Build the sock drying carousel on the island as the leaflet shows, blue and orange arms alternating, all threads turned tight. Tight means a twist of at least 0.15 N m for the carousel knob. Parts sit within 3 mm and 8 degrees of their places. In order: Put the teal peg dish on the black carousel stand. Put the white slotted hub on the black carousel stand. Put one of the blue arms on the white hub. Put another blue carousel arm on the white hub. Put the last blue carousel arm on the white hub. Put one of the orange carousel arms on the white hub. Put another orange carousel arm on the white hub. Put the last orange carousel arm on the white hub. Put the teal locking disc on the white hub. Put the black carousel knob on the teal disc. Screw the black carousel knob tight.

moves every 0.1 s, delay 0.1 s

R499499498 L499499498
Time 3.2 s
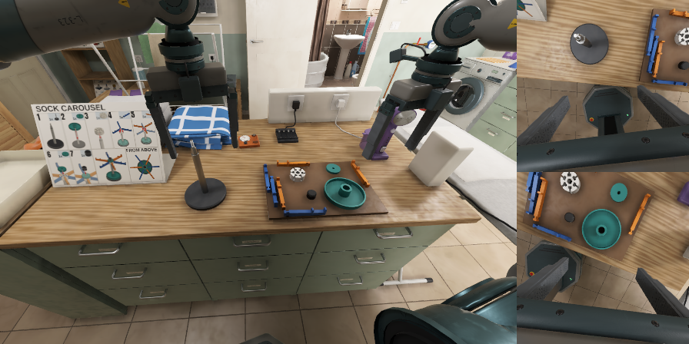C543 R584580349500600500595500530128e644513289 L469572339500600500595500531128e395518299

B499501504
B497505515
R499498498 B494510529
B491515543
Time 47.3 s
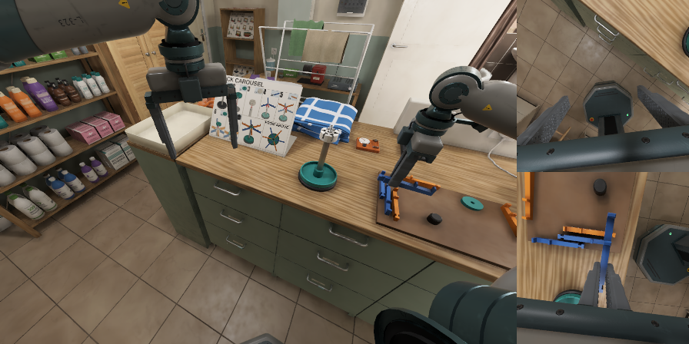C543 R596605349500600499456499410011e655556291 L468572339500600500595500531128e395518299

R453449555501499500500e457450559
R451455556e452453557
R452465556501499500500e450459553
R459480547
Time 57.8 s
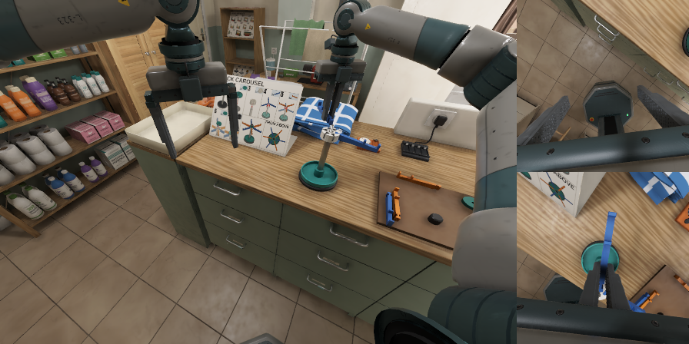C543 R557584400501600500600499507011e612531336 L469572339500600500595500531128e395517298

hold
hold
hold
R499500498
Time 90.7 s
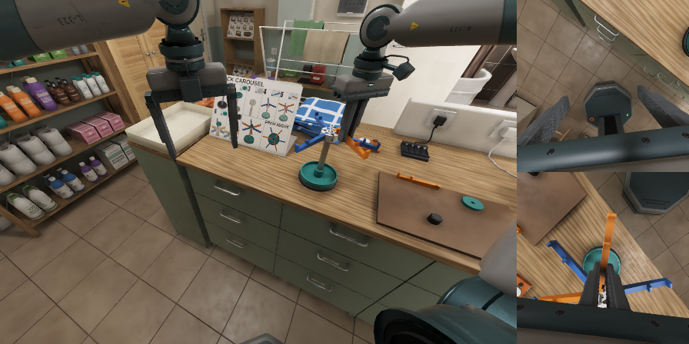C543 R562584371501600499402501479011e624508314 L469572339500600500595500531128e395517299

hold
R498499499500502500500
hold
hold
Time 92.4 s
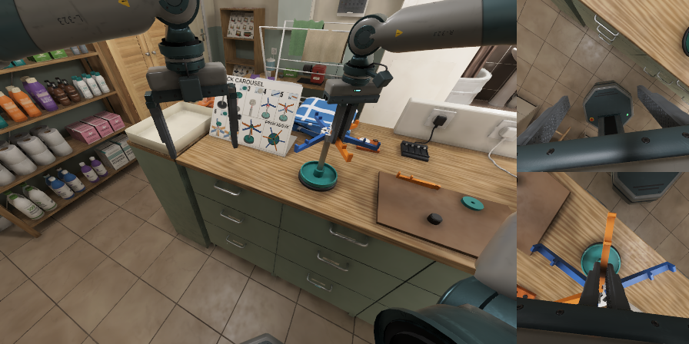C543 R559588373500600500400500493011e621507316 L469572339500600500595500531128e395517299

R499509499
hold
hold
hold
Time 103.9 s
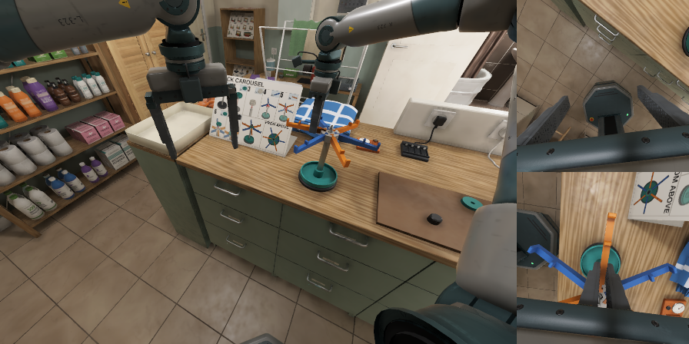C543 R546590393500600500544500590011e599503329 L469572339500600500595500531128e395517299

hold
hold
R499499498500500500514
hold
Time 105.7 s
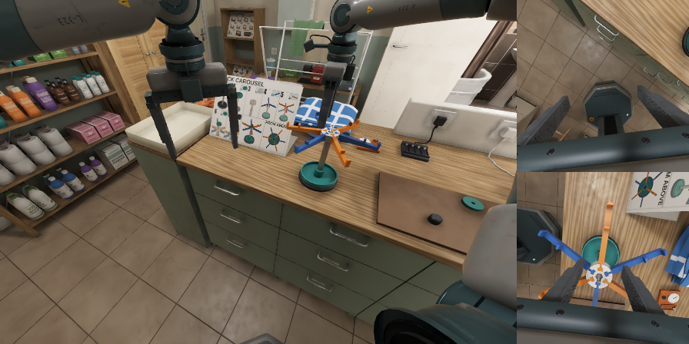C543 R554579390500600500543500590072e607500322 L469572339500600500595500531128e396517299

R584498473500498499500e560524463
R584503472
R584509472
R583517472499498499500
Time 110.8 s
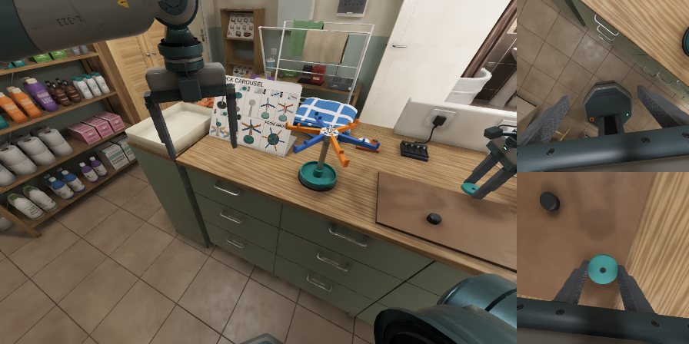C543 R671621356501600500536499593053e658579275 L468572339500600500595500531128e394517299

R424456519
R423457519
R422457519
R422456520
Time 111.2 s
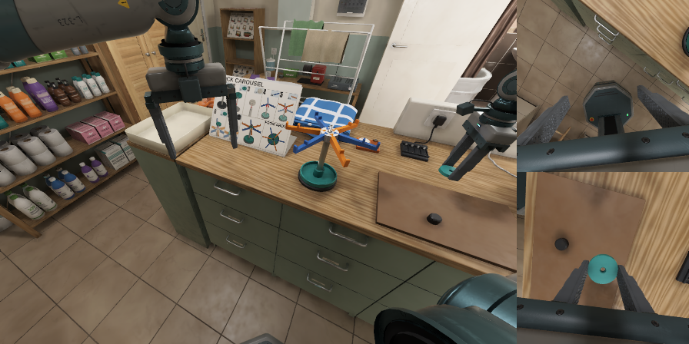C543 R648607362501600500535500594053e658569281 L468572339500600500595500531128e394517299

R422456520
R422456520
R422457520
R422457520
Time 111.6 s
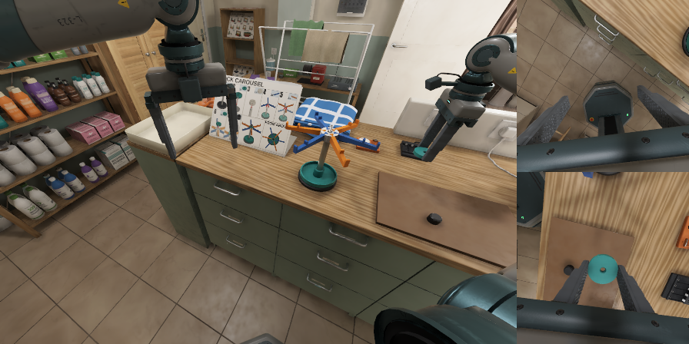C543 R624594369501600500535500594053e654552291 L468572339500600500595500531128e394517299

R421458520e466438538
R419463520e461442539
R417469521e456447541
R415477523e451451542
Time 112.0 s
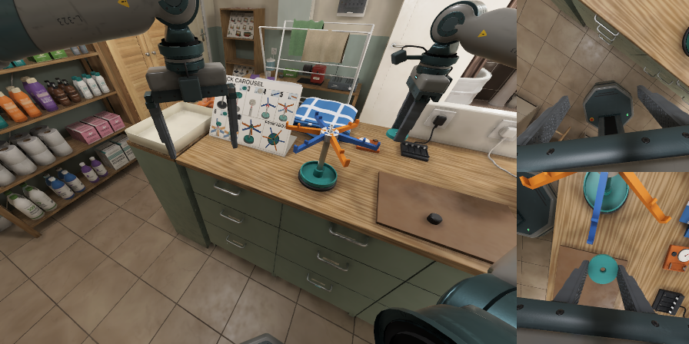C543 R600582375501600499535500594053e645532302 L469572339500600500595500531128e395517299

R413485523501500501500e447457543
R413492523e444464543
R416497522e443470541
R431502518e452481535
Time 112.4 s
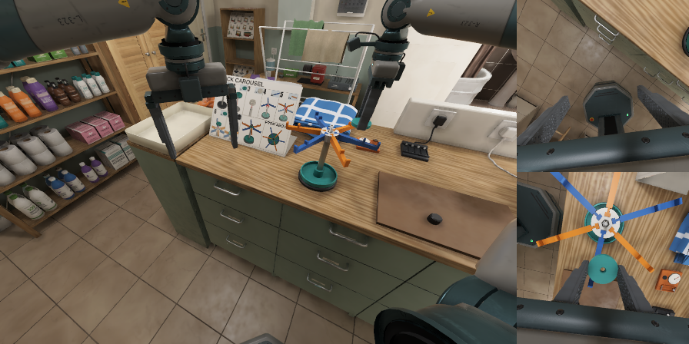C543 R574577382501600499535500594053e629517315 L469572339500600500595500531128e395517299

R448506513
R469506508
hold
hold
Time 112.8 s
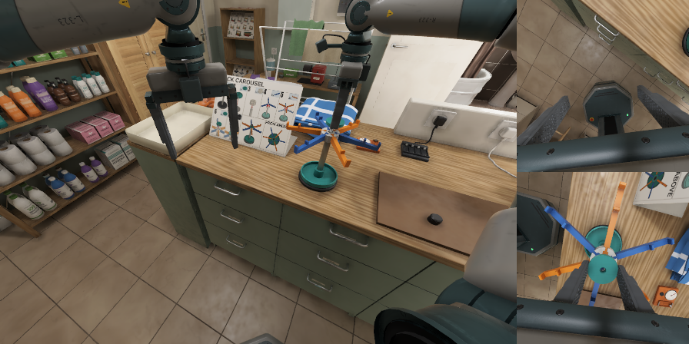C543 R559579386501600500535500594053e617512323 L469572339500600500595500531128e395517299

hold
hold
hold
R499500498
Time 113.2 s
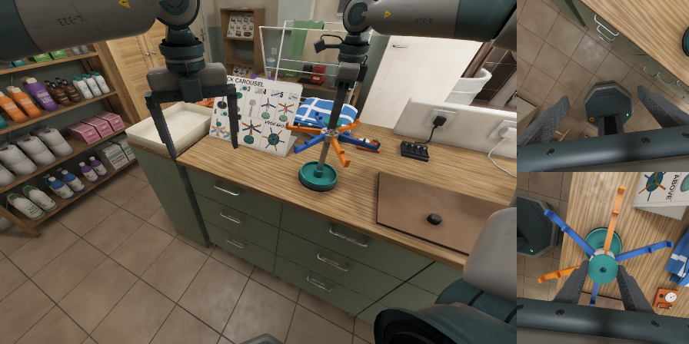C543 R558580387500600500535500594053e616512324 L469572339500600500595500531128e395517299

R499502498
R500508498
R500514498
R499518499
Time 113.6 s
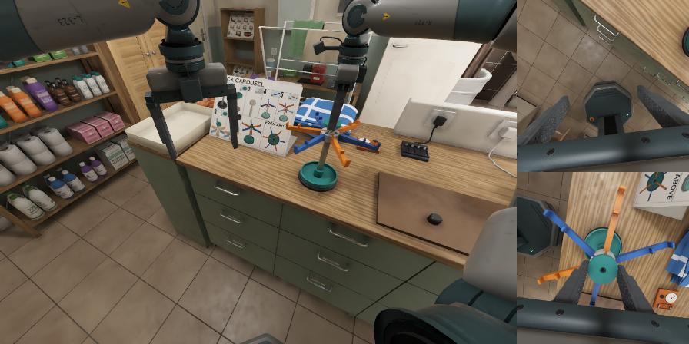C543 R558581387500600500535500594053e616513324 L469572339500600500595500531128e395517299

R499518499
R499512499
R499506498
hold
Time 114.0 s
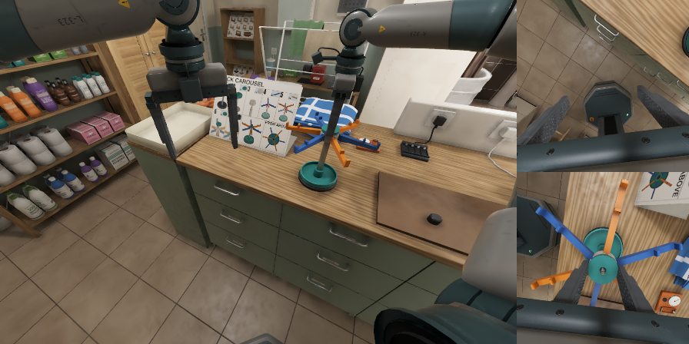C543 R558587387500600500535500594053e617514325 L469572339500600500595500531128e395517299

hold
hold
R499500499500500500512
hold
hold
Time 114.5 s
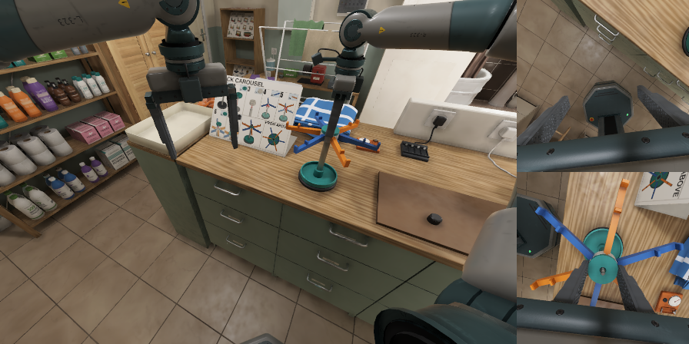C543 R558587387500600500535500594054e617514325 L469572339500600500595500531128e395517299

hold
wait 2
R500485498
R503473496500497500500e499495497
R520469485500484500500e516501487
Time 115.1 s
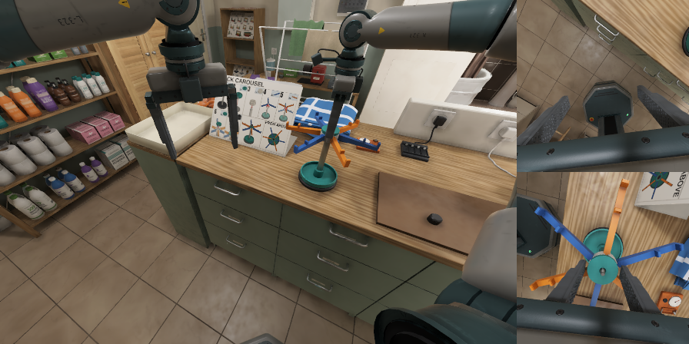C543 R558586387500600500535500594065e617514325 L469572339500600500595500531128e395517299

R540474471500468500500e536512475
R559484460500455500500e552525464
R570491454500447500483e558535457
R574497451500443499500e557543455
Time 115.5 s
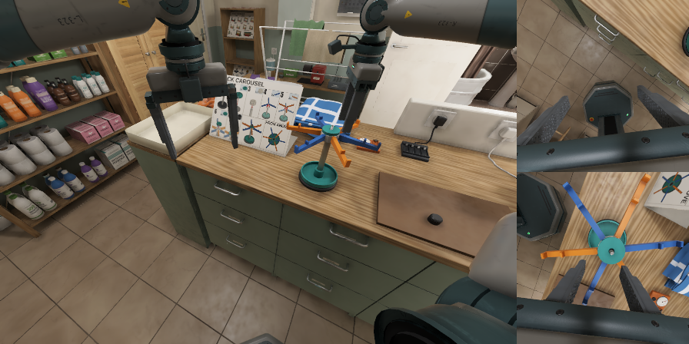C543 R568578380500600500510500600065e627516318 L469572339500600500595500531128e395517299

R574502450500441499500e554551454
R572511450499439499500e550558453
R570521451499438499500e544567454
R565536455499438499500
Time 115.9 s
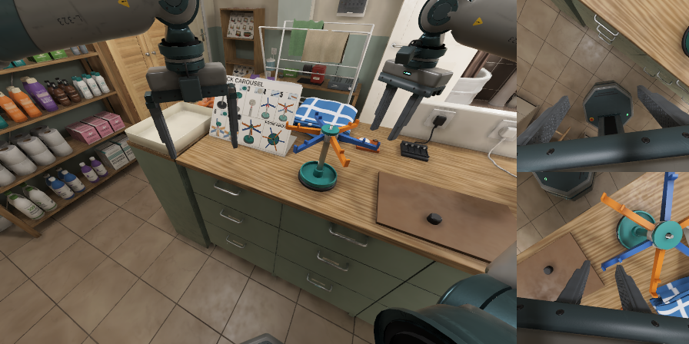C543 R591578366499600501450499586048e645532303 L469572339500600500595500531128e395517299

R560549459499438499500
R556558461499439499500
R553563463499440499500e517580454
R551564464500442499500e512573450
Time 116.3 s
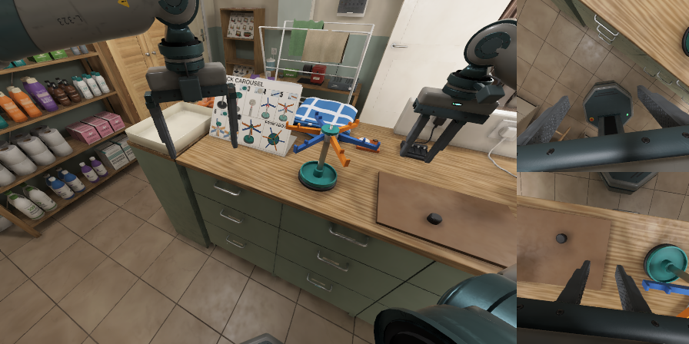C543 R611591354499600501407499537048e656556288 L469572339500600500595500531128e394517299

R550563465500443499500e507564449
R550562465500443499500e504557445
R548560466500445499500
R539554472500455499500e500534453
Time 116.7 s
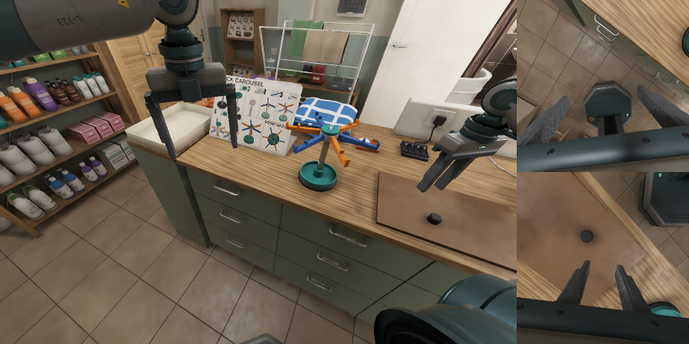C543 R627611343499600500403499475048e659579272 L468572339500600500595500531128e394517299

R528544479500467499500e501517463
R516528487500480498500
R508514493
hold
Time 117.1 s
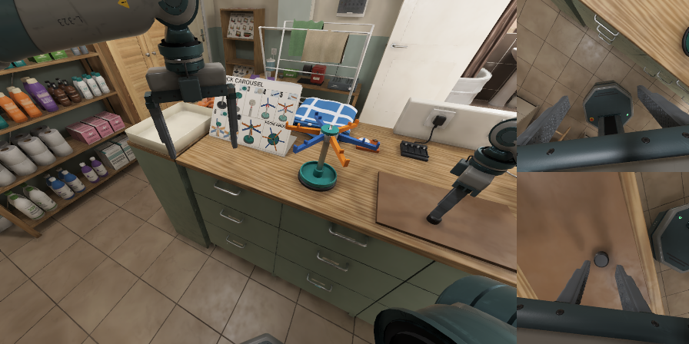C543 R637627336499600500422499438048e659587259 L468572339500600500595500531128e394518299

hold
R500500499500500500500
hold
R500500499
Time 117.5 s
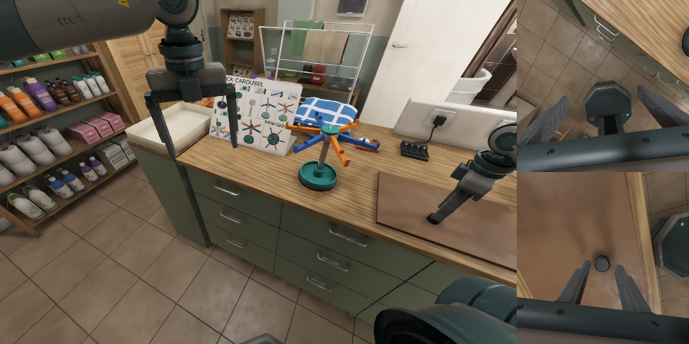C543 R638628336500600500424500435048e659587258 L468572339500600500595500531128e395517299

R500507499
R500515499
R500521498
R500523499
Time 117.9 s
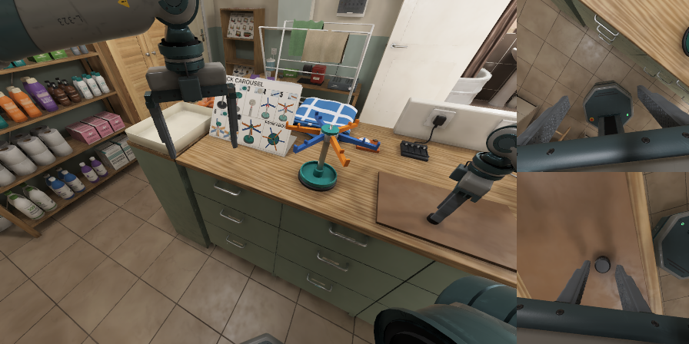C543 R638630336500600500424500435048e659588258 L468572339500600500595500531128e395517299

R500517498
R499510499
hold
R499500499500500500460
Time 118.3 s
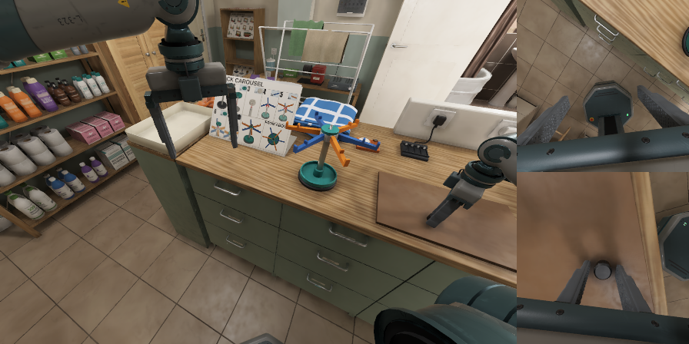C543 R638636336500600500424500435048e659589256 L468572339500600500595500531128e394517299

R499499499500500500460
R500498499500500500469
hold
hold
R499499499
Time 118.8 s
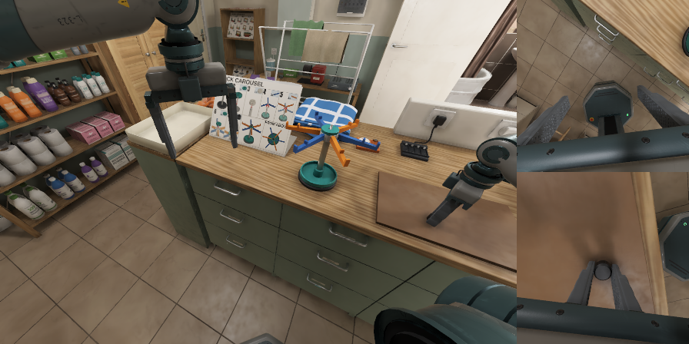C543 R638637336500600500424500435031e659589256 L468572339500600500595500531128e394517299

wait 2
R499485499
R497470500501497500500
R488454506501482500500
R477446513500463500500
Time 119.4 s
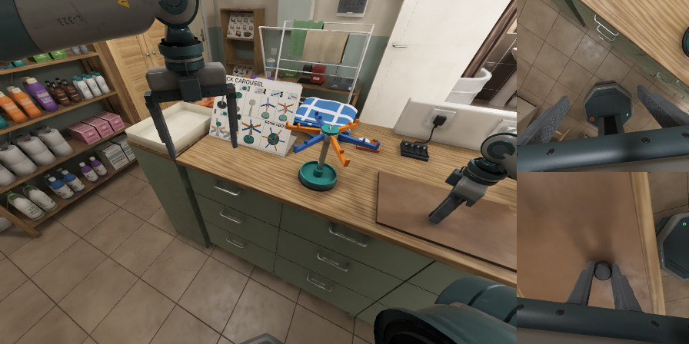C543 R638632336500600500425500434031e659589257 L468572339500600500595500531128e394517299

R466444520499445500500
R459447525499434500500e502454546
R455450527500428500500e499451547
R454452527500425500500
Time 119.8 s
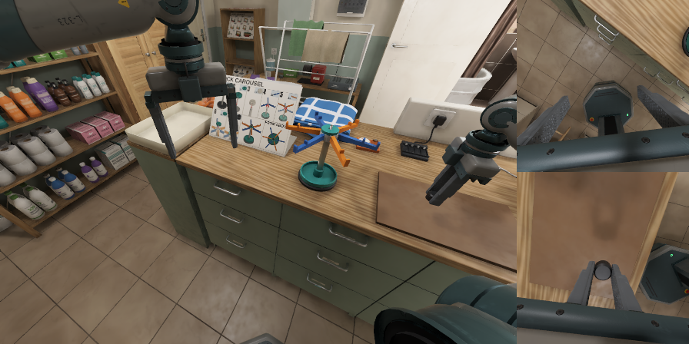C543 R628616343500600500473500404031e660579268 L468572339500600500595500531128e394517299

R453453527500423500500
R453453528500423500500
R453453528500423501500
R453452528500423501500
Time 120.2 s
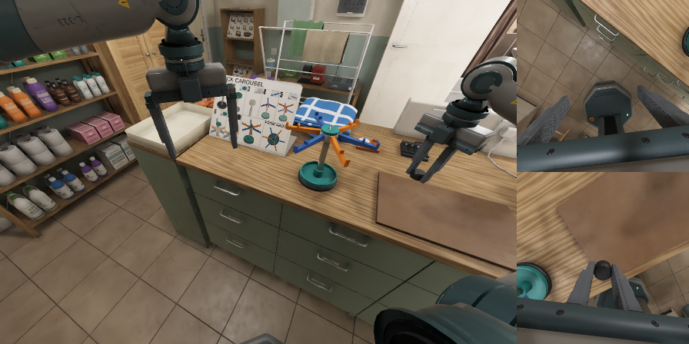C543 R614601352501600500553500415031e658564283 L468572339500600500595500531128e394517299

R452453528500423500500
R451453529500424500500e473446544
R445456533500427500500
R438460537500432500500e458442549
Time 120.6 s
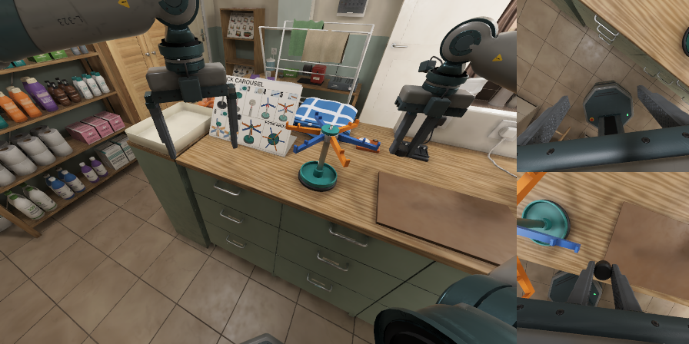C543 R599587361500600500598500481031e651546296 L469572339500600500595500531128e395517299

R431470542500446500500e450442551
R426479545501461500500e445449551
R425489546501475501500
R427495544501484501500
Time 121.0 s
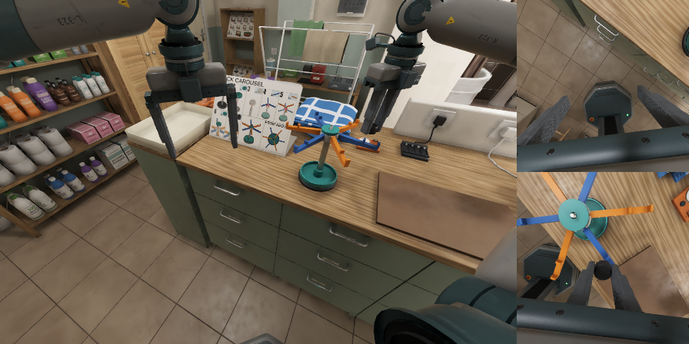C543 R578578374501600499593500538031e637528312 L469572339500600500595500531128e395517299

R440502536501490501500
R455506527502494501500
R473507515
hold
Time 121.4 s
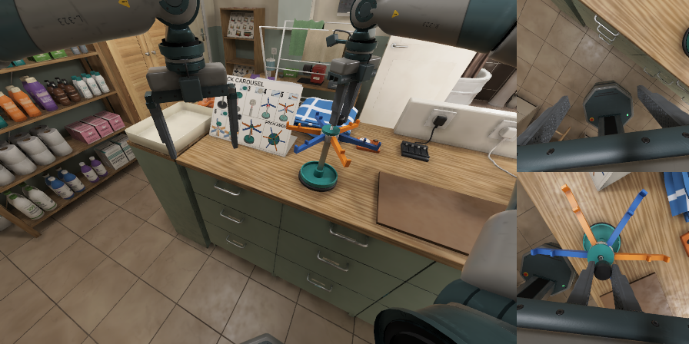C543 R560578385500600499587500549031e621519324 L469572339500600500595500531128e395517298

hold
R499500499500500500500
R499499499
hold
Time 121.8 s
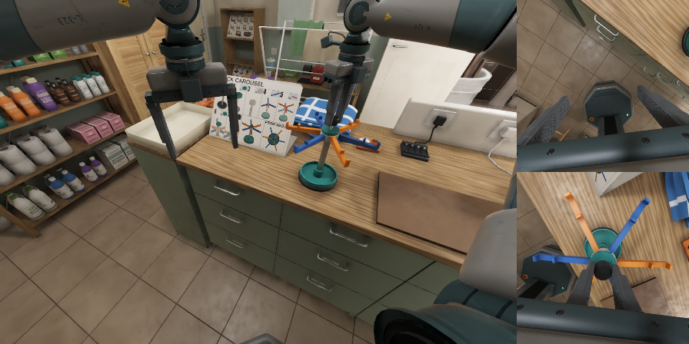C543 R558579387500600500587500549031e618519326 L469572339500600500595500531128e395517299

hold
R500499498
R501500498500501500500
R500501498500505500500
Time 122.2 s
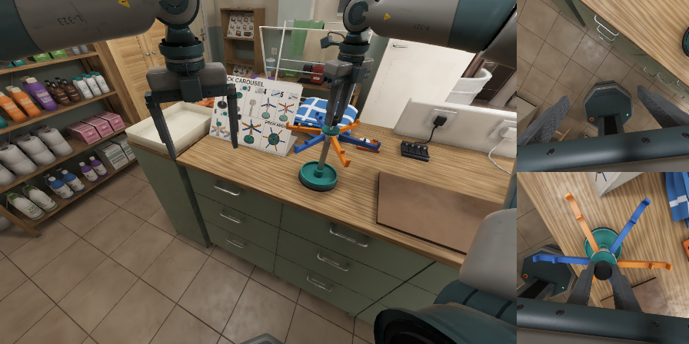C543 R558579387500600500587500549031e618519326 L469572339500600500595500531128e395517299

R500503498500510500500
R499505498500517500500e499504503
R499506498500523500500e498501502
R499507498500527500500e496494500
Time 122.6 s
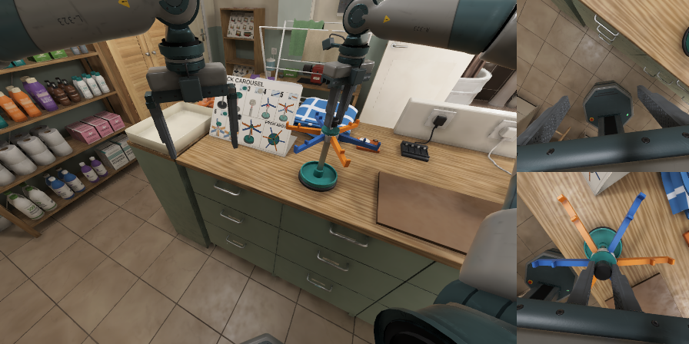C543 R558581386500600500592500538031e618519326 L469572339500600500595500531128e395517299

R499506499500528500500e495490498
R499504498501522500500
hold
hold
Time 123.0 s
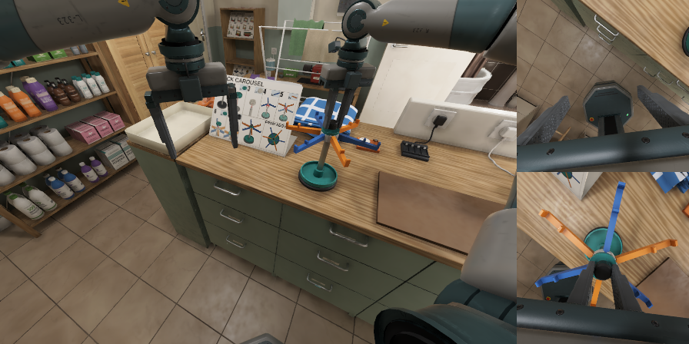C543 R558583387500600500599500512031e618517325 L469572339500600500595500531128e395517299

hold
R499500498500500500500
hold
hold
R498500498500523500500
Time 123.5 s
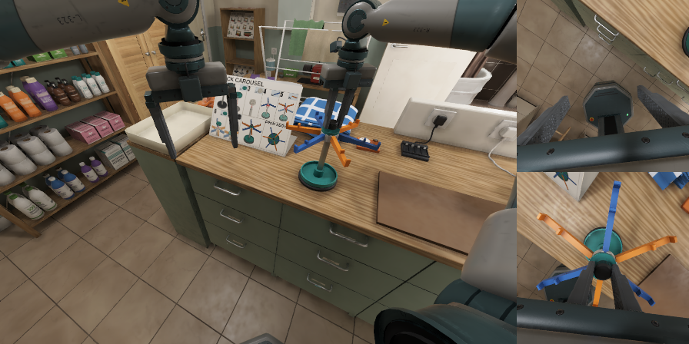C543 R558583387500600500600500509031e618516325 L469572339500600500595500531128e395517299

R498500498500546500500
R498500498500565500500e493490500
R498500498500573500500
R498500499500576500500
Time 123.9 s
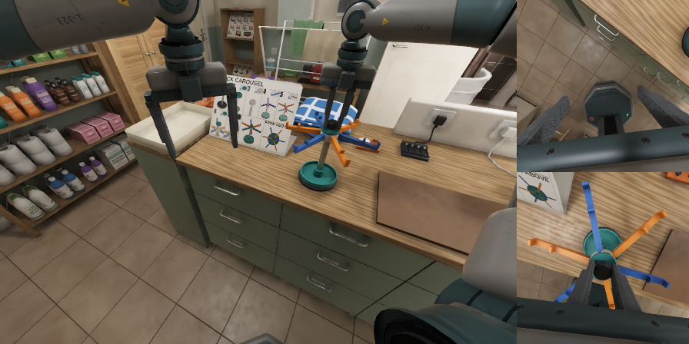C543 R558583387500600500593500463031e617514325 L469572339500600500595500531128e395517299

R498500499500577500500e492487499
R498500499500577500500
R498500499500577500500
R498500499500578500500e490486498
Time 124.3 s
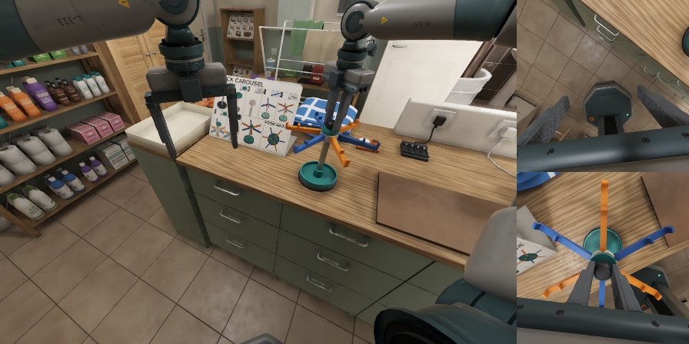C543 R558583387500600500536500407031e615510324 L469572339500600500595500531128e395517299

R498500500500578500500
R498500500500578500500
R498500500500577500500
R499500500500577500500e486483497
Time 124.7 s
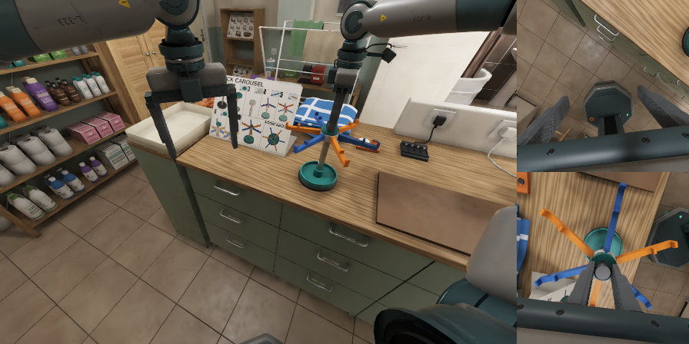C543 R558583387500600500454500411031e612505322 L469572339500600500595500531128e395517299

R499500500500578500500
R499500500500578500500
R499500500501578500500e482480496
R499500500501578500500
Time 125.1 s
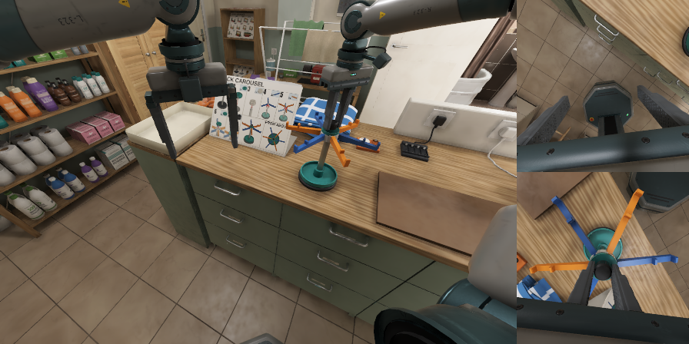C543 R558583387500600500403500474031e608499320 L469572339500600500595500531128e395517299

R499499500501578500500
R500499500500578500500
R500499500500577500500
R500499499501577500500e472479496
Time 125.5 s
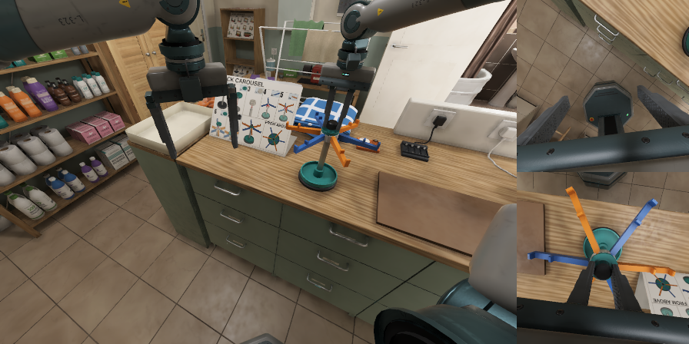C543 R558583387500600499416500555031e602491318 L469572339500600500595500531128e395517299

R500499499501576500500e479486498
R500499499500571499500e493497502
R500499499500562499500e506508505
R500499499500549500500e512513507
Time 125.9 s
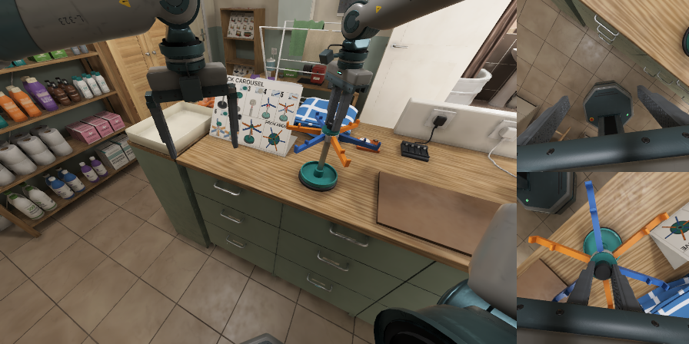C543 R558583387500600500481500598031e597486316 L469572339500600500595500531128e395517299

R500499499500536500500e511513506
R500499499500522500500
R500499499500512499500
hold
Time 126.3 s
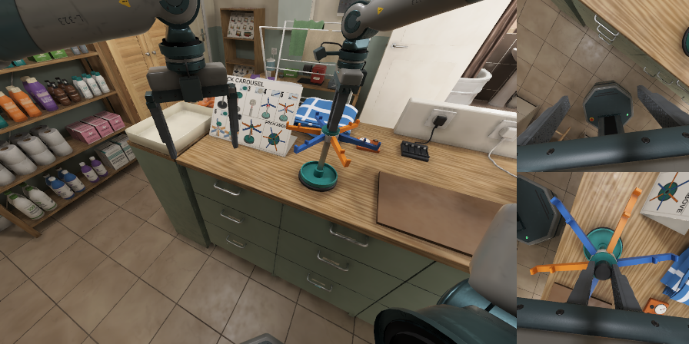C543 R558583387500600500519500598031e600489316 L469572339500600500595500531128e395517299

R500499499500502499511
hold
hold
hold
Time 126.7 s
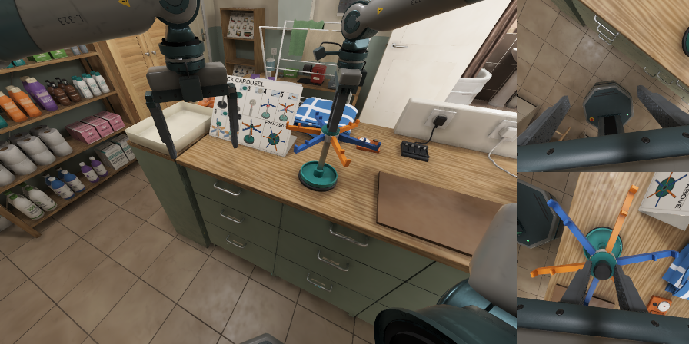C543 R558583387500600500522500597042e600489317 L469572339500600500595500531128e395517299

R499498498500496500500e505507504
R499498498500476500500e514516507
R499499498500454500500
R500500499500436500500
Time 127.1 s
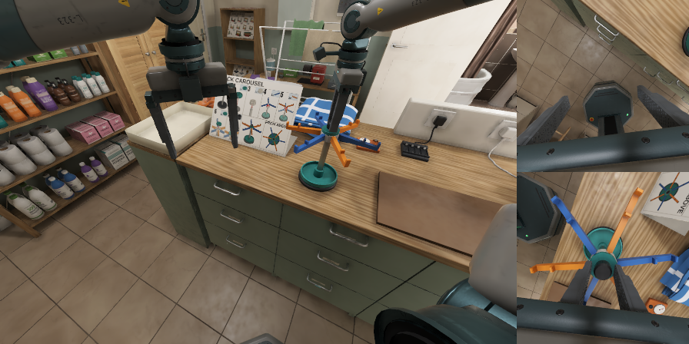C543 R558583387500600500510500599042e602490317 L469572339500600500595500531128e395517299

R499500499500428500500e519526510
R499499499500425500500
R499499498500424500500
R499498498500423500500
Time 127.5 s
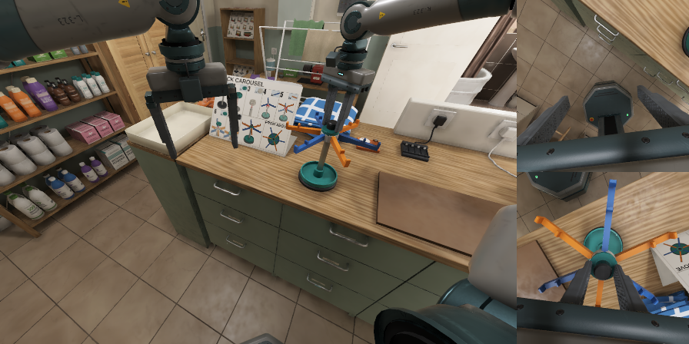C543 R558583387500600500439500579042e608498319 L469572339500600500595500531128e395517299

R499499498500423500500e512523509
R499499498500423500500
R500499499500423500500
R500499499500423500500
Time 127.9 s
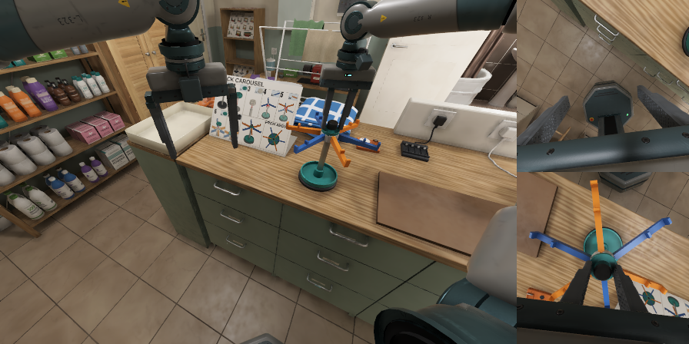C543 R558583387500600500400500507042e612504321 L469572339500600500595500531128e395517299

R499499499500422500500e507519508
R499498499500422500500
R499499498499422500500
R499499499500423500500e504517507
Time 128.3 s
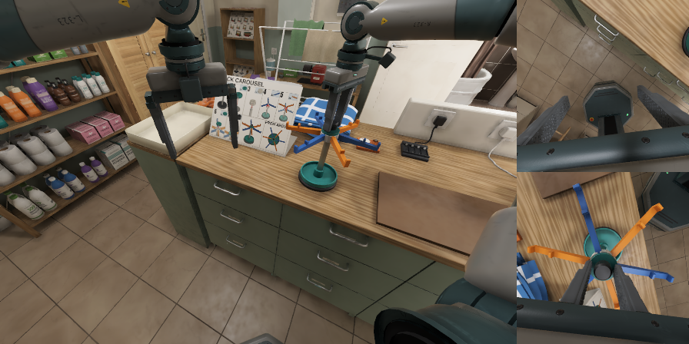C543 R558583387500600500428501431042e615510323 L469572339500600500595500531128e395517299

R499499498499423500500
R499498499500423500500
R499498498500423500500e502515507
R499498498500423500500
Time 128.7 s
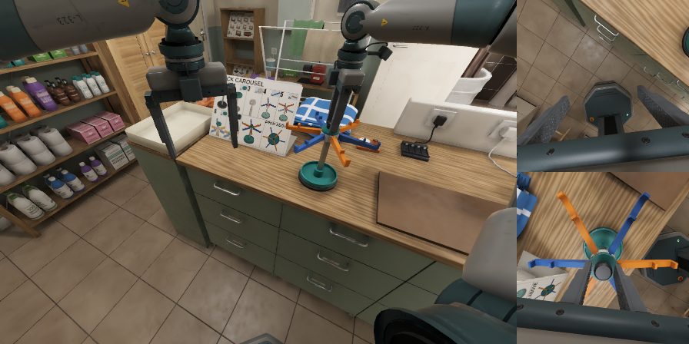C543 R558583387500600500503500400042e617514324 L469572339500600500595500531128e395517299

R500499498500423500500
R499499499500423500500e501513507
R499499499500423500500
R499499499500423500500
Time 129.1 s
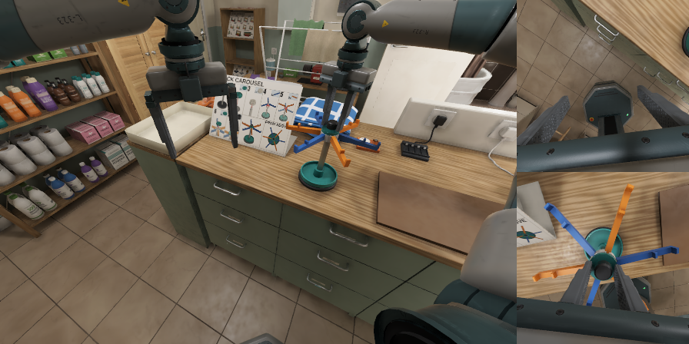C543 R558583387500600500576500435042e618518325 L469572339500600500595500531128e395517299

R499499499500422500500e500512506
R499499498500422499500
R499499498500426499500
R499499498500446499500
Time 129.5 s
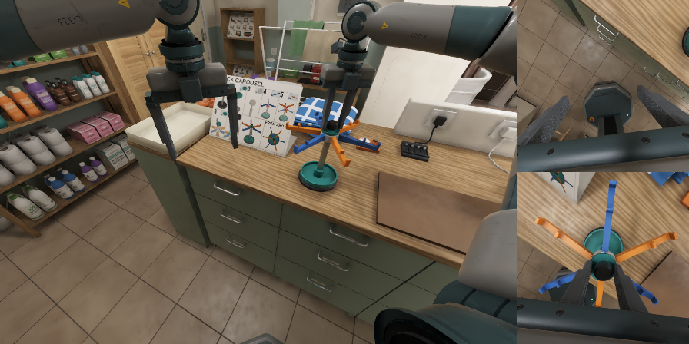C543 R558583387500600500599500513042e619521327 L469572339500600500595500531128e395517299

R499498499500469500500
hold
R500499498500495500500
R500499498
